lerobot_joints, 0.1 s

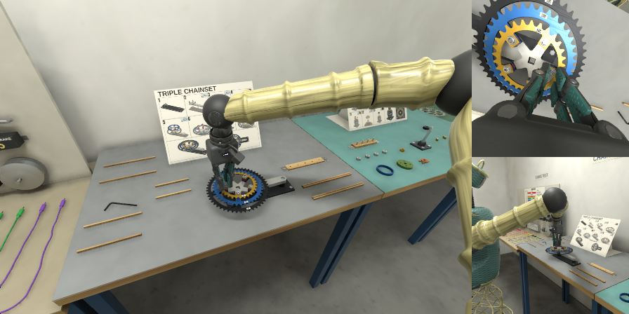R joints 117 22 72 111 -69 -76 55, 618 71 939, 0 -1 -100, -46 89 -1, 14. Torso joints 519. Base. Camera 138 5 1383, 81 5 -59, 6 -100 0
{"j1.pos": 116.7, "j2.pos": 22.1, "j3.pos": 72.1, "j4.pos": 110.6, "j5.pos": -69.0, "j6.pos": -75.9, "j7.pos": 54.7, "grip.pos": 13, "t1.pos": 519.4, "forward.pos": 0.0, "left.pos": 0.0, "turn_left.pos": 0.0}

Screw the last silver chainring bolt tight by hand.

{"j1.pos": 114.2, "j2.pos": 22.5, "j3.pos": 74.8, "j4.pos": 110.9, "j5.pos": -71.1, "j6.pos": -77.9, "j7.pos": 30.2, "grip.pos": 13, "t1.pos": 520.7, "forward.pos": 0.0, "left.pos": 0.0, "turn_left.pos": 0.0}
